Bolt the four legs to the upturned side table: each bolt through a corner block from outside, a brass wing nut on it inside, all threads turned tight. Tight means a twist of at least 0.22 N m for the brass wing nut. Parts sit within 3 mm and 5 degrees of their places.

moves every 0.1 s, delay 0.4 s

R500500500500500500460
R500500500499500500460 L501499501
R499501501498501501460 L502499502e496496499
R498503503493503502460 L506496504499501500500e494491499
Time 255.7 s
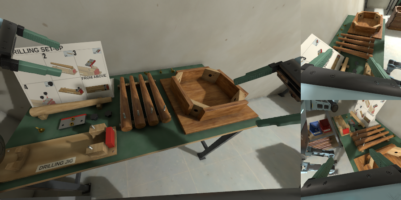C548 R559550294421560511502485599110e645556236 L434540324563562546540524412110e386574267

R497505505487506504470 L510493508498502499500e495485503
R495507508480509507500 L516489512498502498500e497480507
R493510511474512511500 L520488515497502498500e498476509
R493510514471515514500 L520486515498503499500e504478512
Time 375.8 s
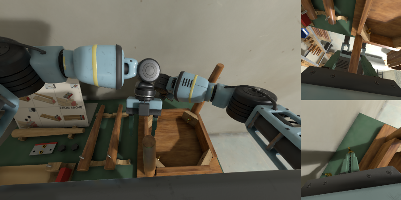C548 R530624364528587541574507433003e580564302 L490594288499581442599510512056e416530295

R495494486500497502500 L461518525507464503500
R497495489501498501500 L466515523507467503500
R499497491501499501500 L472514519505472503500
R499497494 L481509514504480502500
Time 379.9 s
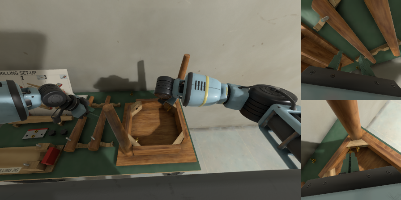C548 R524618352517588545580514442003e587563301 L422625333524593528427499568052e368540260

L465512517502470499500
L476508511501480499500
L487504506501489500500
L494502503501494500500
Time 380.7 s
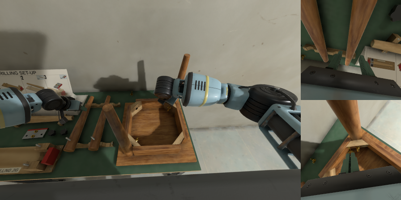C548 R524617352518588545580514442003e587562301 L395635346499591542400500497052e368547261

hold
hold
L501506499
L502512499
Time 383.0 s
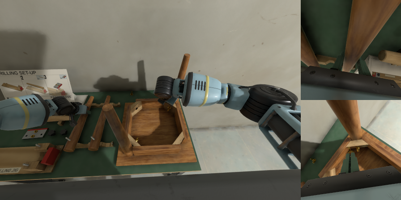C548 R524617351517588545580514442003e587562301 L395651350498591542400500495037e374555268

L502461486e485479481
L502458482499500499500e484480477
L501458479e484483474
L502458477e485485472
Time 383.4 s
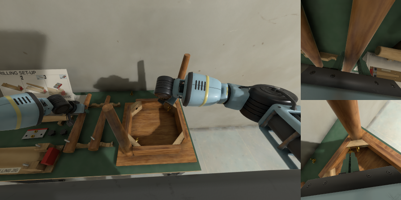C548 R524617351517588545580514442003e587562301 L395642348498590543400500495037e371550264

L502460474
L502462472
L502464469
L503465468
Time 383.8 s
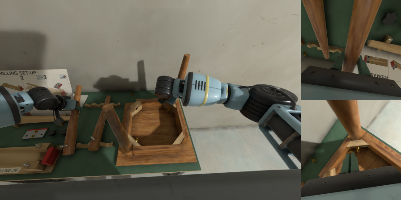C548 R524618352517588545580514442003e587563301 L396624339498591542400500495037e364543253

L503466466500500499500
L503467465
R499500499500501501500 L503469466
R498500499500504502500 L505470471
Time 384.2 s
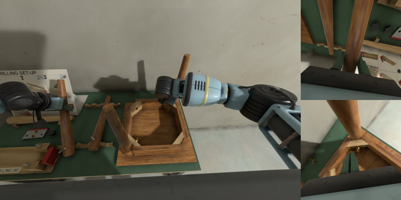C548 R524618352517588545580514442003e587563301 L396608326497590542400499495037e358541238

R496501497502509504500 L509473484500498501500
R493502495504515508500 L513476499501495503490
R489505494507522513500 L518480518502493504500
R487506492509527516500 L522484531503491504500e511476549
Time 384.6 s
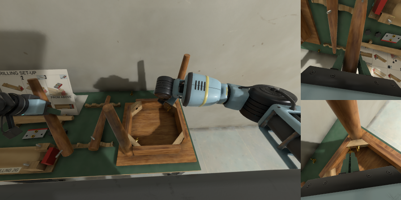C548 R524618351517588544578515440003e586563301 L397594312498590543400500495037e355542224

R485507491513528518500 L525487537504490505500e518474556
R484507492516527519500 L527487539505489505500e524475557
R485509492517525521500 L529489538505489504500e529480556
R486508493518522524500 L530487539506489504500e532482552
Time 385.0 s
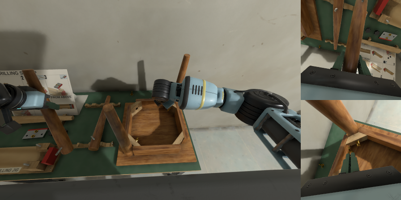C548 R520620349516586548552533421003e584569300 L405586318489589545401495485037e358537236

R487510494517519527500 L531488539507488504500e537484550
R487510496515516530500 L532489540507488503500e542486548
R488510497513513532500 L533490539507488502500e544489544
R489509499510509534500 L534489539508487502500
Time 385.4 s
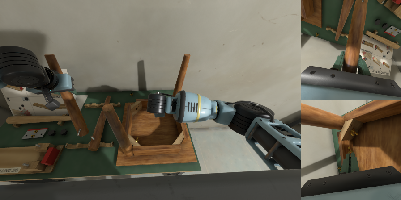C548 R513623345511577563506563423003e582580296 L417581335475583549406491468037e370527260

R489509500506505536500 L535492537509487502500
R489507502502503537500e521518476 L536493535509488502500
R489505503495502536500 L536497532508488502500
R489502504489500534500 L536500530508488502500
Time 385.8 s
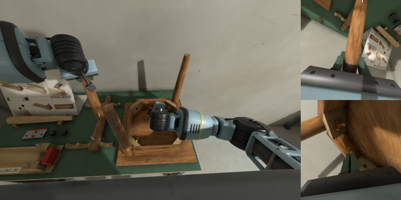C548 R507627344492563577459568439003e587593286 L432577352462576552414492449037e389522280

R489500504486499529500 L533505523506490502500e552507519
R490499504485499523500 L528506517505492501500
R492497503487499516500 L518505511503495501500
R495498502490499509500 L509504505501497501500
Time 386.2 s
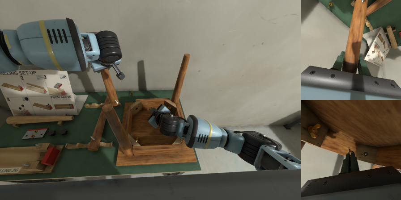C548 R502630345462556574428533439003e595599277 L448576367450568553426498433037e413524293

R497498501495499504500 L504501502
L503500501
L501500500500500500500
hold
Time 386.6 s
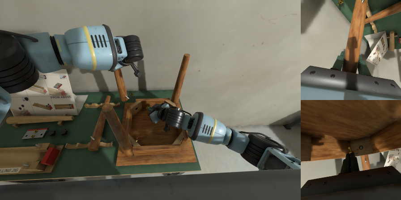C548 R499629347447557563424502435003e597598277 L456579372444565551432500427037e427528297

hold
L500506501
L500514502
L500521502
L500524503
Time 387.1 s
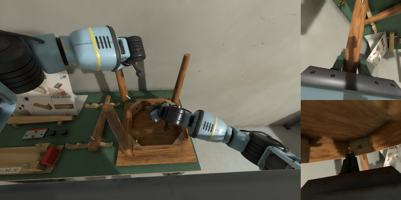C548 R499629347446557562425500434003e597597278 L457579373444565551432500426037e428528297

L501524502
L502519500e505509502
L503512498e504504501
L504506496e503502501
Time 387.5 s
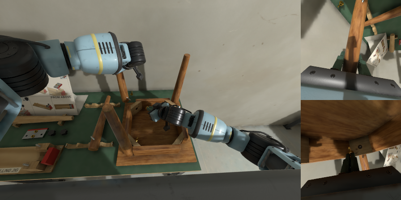C548 R499629347446557562424500434003e597597278 L457586373444565551432500426037e429533298

L504503496
L504501496
hold
hold
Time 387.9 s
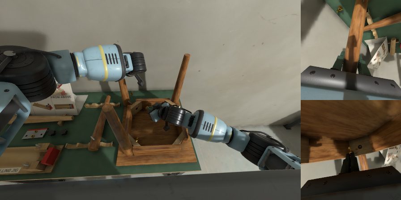C548 R499629347446557562425500434003e597597278 L458594373444565551432500426037e430536299

hold
L501499499
L503499498
L505499497
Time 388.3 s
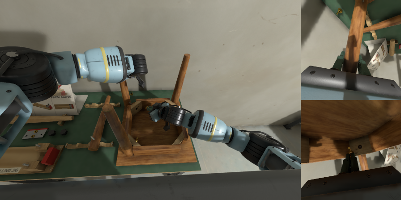C548 R499629347446557562425500434003e597597278 L459594372444565551432500426037e430536299

L505500496
L504500495
L504499496
L504499496
L505499496
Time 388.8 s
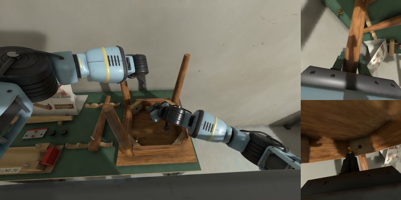C548 R499629347446557562425500434003e597597278 L461594371444565551432500426037e431536299

L505499496
L504499496
L505500495
L506500495
